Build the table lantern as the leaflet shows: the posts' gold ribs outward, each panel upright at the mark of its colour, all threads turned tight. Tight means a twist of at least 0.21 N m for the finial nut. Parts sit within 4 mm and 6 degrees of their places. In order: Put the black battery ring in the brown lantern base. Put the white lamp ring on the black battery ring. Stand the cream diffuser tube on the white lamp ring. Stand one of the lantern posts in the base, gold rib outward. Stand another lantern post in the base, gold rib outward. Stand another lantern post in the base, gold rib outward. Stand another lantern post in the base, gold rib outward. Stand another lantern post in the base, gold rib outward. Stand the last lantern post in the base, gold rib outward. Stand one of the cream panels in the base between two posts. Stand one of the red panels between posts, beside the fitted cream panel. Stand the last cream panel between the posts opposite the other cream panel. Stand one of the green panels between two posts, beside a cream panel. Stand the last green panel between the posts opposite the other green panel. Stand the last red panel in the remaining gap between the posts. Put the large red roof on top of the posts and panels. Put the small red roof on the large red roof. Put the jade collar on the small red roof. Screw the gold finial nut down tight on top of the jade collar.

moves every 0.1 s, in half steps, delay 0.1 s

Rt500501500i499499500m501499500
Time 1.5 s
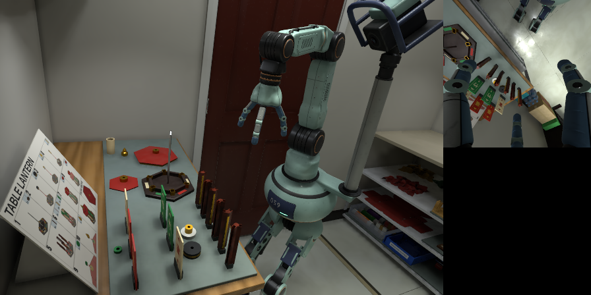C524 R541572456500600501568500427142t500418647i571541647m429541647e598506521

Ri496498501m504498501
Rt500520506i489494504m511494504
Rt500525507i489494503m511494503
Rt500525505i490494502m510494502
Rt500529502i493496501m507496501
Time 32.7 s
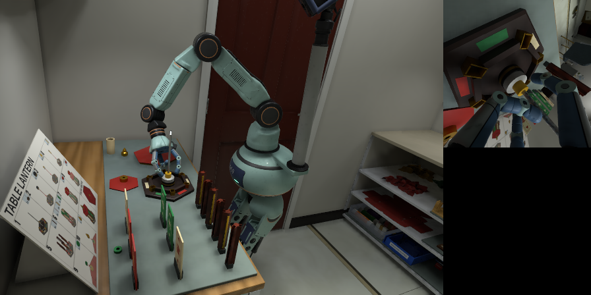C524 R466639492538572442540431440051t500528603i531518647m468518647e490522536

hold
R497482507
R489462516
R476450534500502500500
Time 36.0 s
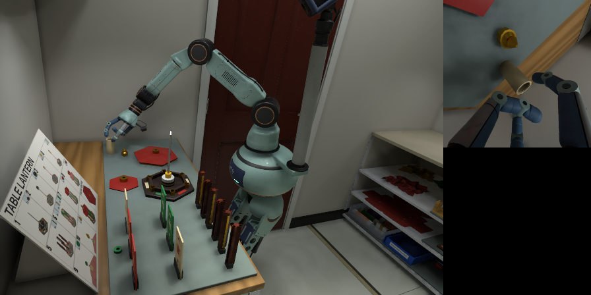C524 R394637550454575453447434446053t500528603i532519647m467519647e484530564

hold
hold
hold
hold
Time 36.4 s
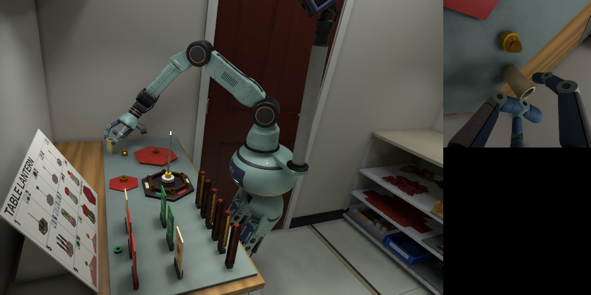C524 R394639550454575453447434446053t500528603i532519647m467519647e483531564

Ri492495500m508495500
Ri494496501m506497502
Ri494496501m506497502
Ri493496500m507496500
Ri492495499m509495499
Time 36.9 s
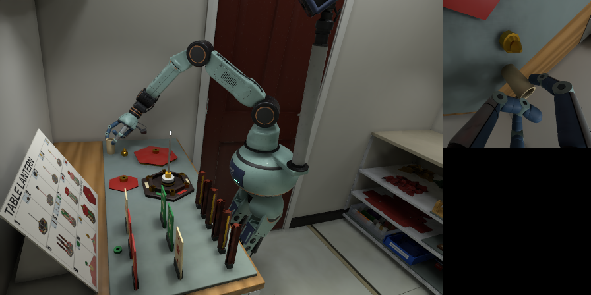C524 R394639550454575453447434446044t500528603i526515648m473516648e483531564

Ri491495499m509494499
Ri491495499m509495498
Ri490496498m510495497
Ri489496497
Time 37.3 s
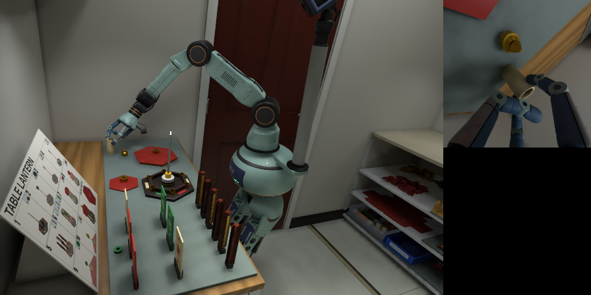C524 R394639550454575453447434446038t500528603i523512649m477512649e483531564

Rm510496497
hold
Ri490497497
R502500499
R504484500500498500500
R512464497500496500500
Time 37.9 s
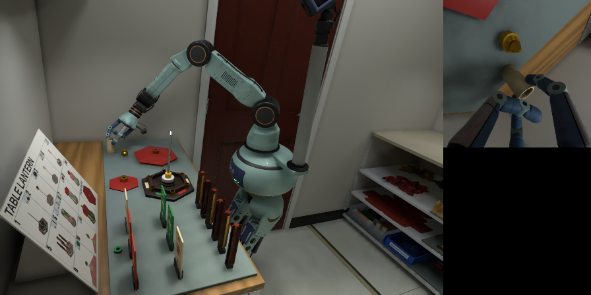C524 R394639550454575453447434446037t500528603i523512649m477512649e483531564

R532442491500490500500
R555430487500482500500
R566420485500476500500
R568420484501476497500
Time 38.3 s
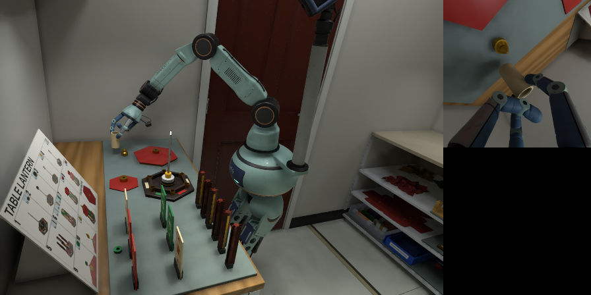C524 R401627548457575450452434442036t500528603i523511649m477510649e490521563

R572418483501474497500
R570420484499474498500
R569418483499474498500
R571416481499474498500
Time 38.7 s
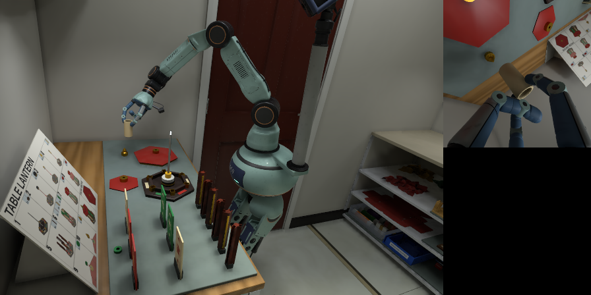C524 R417610544467575443463434434036t500528603i523511649m477510649e503508561

R571418481499474498500
R569420483499476498500
R570418484499474498500
R570418484500474500500
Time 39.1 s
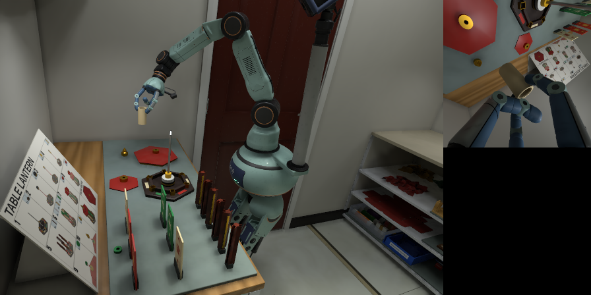C524 R433592540478575438475434429036t500528603i523511649m477510649e517499558

R560428483500478500500
R553440486499480498500
R539456490501486497500
R525470494499490498500
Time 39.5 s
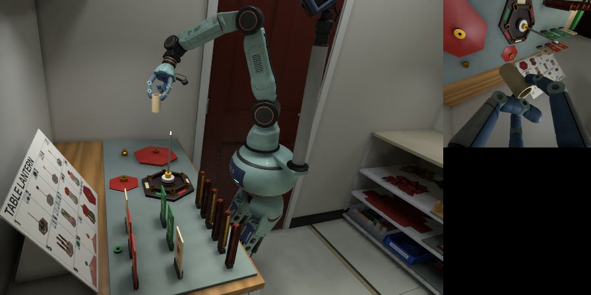C524 R447576537488575435487434426036t500528603i523511649m477510649e530493554

R516480495499492498500
R510488496
R504494500
hold
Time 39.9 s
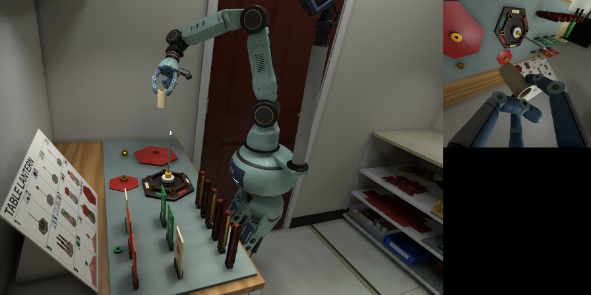C524 R451571536492576435491435425036t500528603i523511649m477510649e534492553

R500500500
hold
hold
B500503500
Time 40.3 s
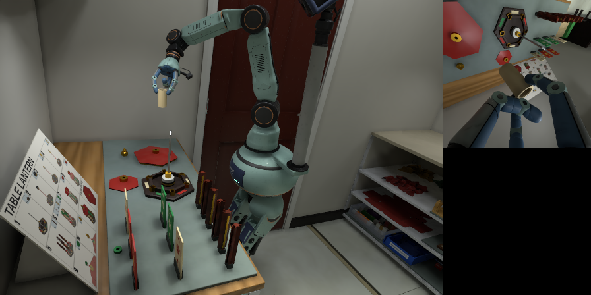C524 R451571536492576435491435425036t500528603i523511649m477510649e534492553

B500508500
B500514500
B500520500
B500525500
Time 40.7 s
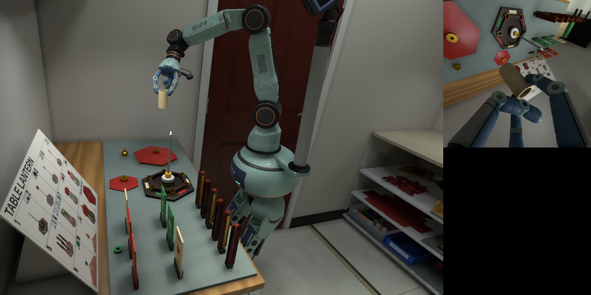C524 R453571532492575435491434425036t500528603i523511649m477510649e535492550

B500528500
B500531500
B500533500
B500534500
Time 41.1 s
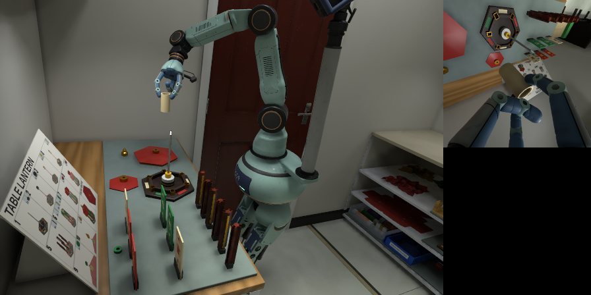C524 R458571520492575435491434425036t500528603i523511649m477510649e540492538

B500535500
B500534500
B500532500
B500529501
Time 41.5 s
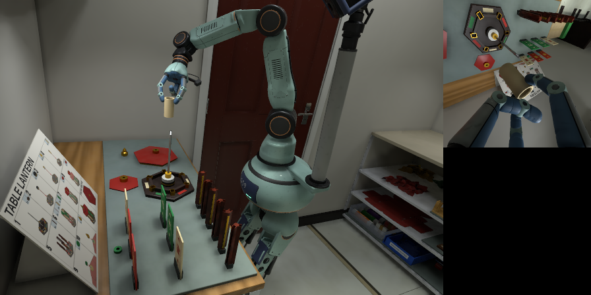C524 R464571505492576435491435425036t500528603i523511649m477510649e545492524

B500526501
B500522500
B500516499
B500511500
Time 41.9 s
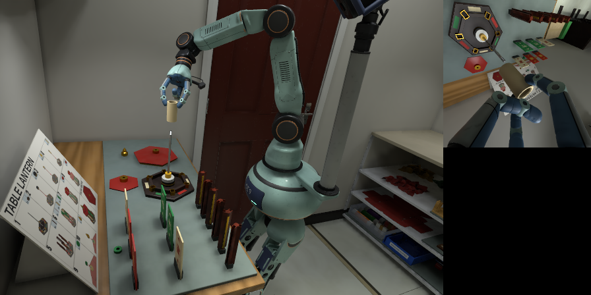C524 R468571495492576435491435425036t500528603i523511649m477510649e550492513

hold
hold
hold
hold
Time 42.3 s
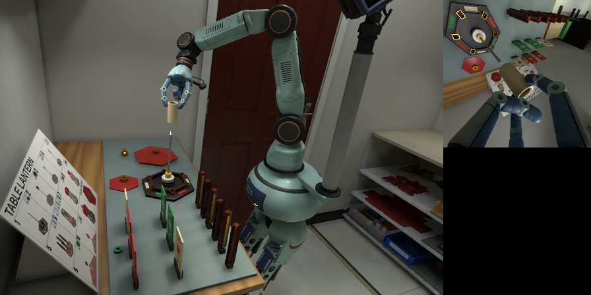C524 R469571494492576435491435425036t500528603i523511649m477510649e551492511

hold
R500518496498500501500
R499534494499500503500
R499538494499500503500
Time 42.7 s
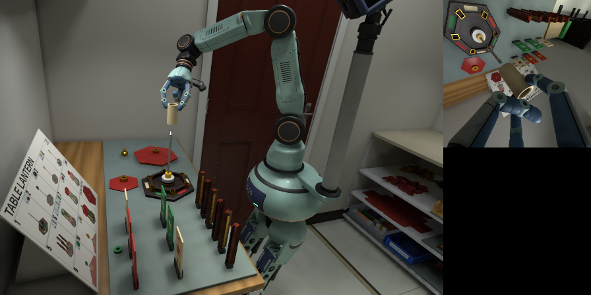C524 R469573493492575434491434425036t500528603i523511649m477510649e550492511

R500534496
R499530498
R500528500
R501536502
